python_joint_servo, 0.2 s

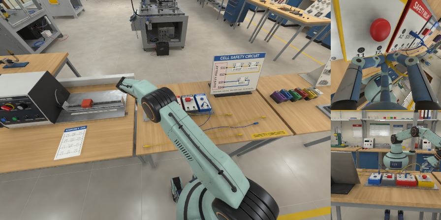R joints -32 64 47 -31 95 144, 521 202 93, -16 -64 -75, -19 -73 66, 8, tips 0 -11 142, 12 3 143, -12 3 144. Torso joints 275. Base. Camera 45 200 715, 58 -8 -81, -14 -99 0
arm.servo_j([-0.554, 1.114, 0.819, -0.544, 1.655, 2.505])
arm.gripper.move(0.008)
arm.move_thumb(0.000, -0.011, 0.142)
arm.move_index(0.012, 0.003, 0.143)
arm.move_middle(-0.012, 0.003, 0.144)
torso.move(0.275)
base.move(0.000, 0.000, 0.000)

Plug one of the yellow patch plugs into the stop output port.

arm.servo_j([-0.554, 1.115, 0.821, -0.545, 1.650, 2.507])
arm.gripper.move(0.000)
arm.move_thumb(0.000, -0.010, 0.143)
arm.move_index(0.004, 0.002, 0.140)
arm.move_middle(-0.004, 0.002, 0.140)
